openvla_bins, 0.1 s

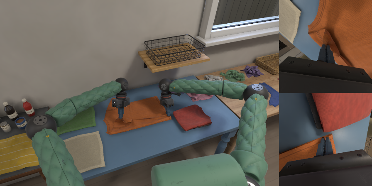R 197 144 1249, 13 94 32, 29 27 -92, 4. L -119 150 1171, -4 97 25, 67 -16 72, 3. Base. Camera 1714, -1 -77 -64

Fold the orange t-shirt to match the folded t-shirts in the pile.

128 128 128 128 128 128 4 127 130 132 128 128 128 2 128 128 128
